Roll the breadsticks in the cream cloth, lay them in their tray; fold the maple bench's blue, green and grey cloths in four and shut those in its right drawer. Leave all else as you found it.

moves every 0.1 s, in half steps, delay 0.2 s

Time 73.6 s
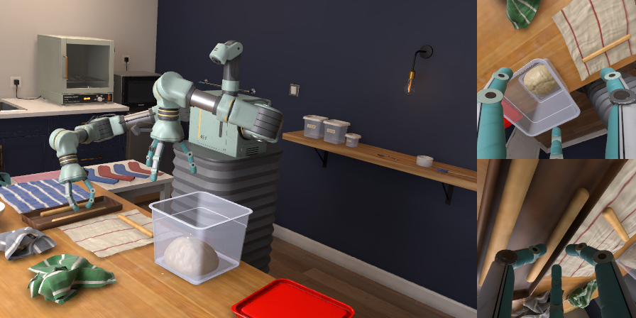C514 R375658650534589470567455441034t500474646i521512646m479512646e371607737 L455600592500600500429500571142t500582647i571459647m429459647e524558587

R502510501t500500501i500500501m500500501
R504508500t500502499i497498499m503498499
R504506500t500500501i500500501m500500501
R504504500t500503499i496498499m504498499
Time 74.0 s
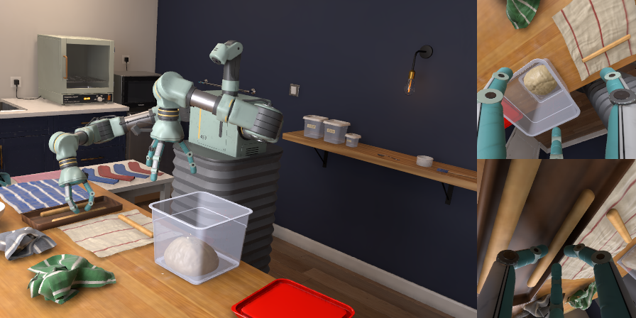C514 R375661649534589470567454441029t500476646i519511646m481511646e371608736 L455600592500600500429500571142t500582647i571459647m429459647e524558587

R502502501t500499500i500500501m500500501
Rt500499501i503501501m497501501
hold
hold
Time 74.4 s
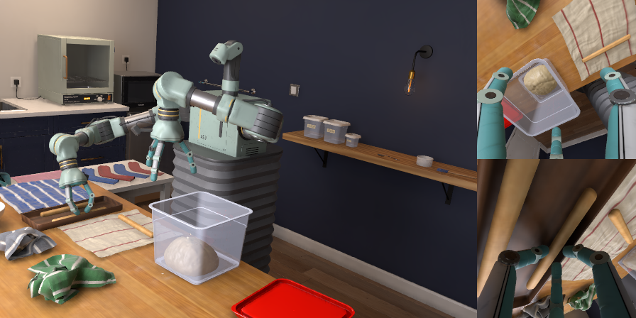C514 R375662649534589470567454441026t500477646i517510646m482510646e371608736 L455600592500600500429500571142t500582647i571459647m429459647e524558587

Rt500502500i498499500m502499500
Rt500502499i496498499m504498499
Rt500504499i494497498m506497498
Ri495497498m505497498
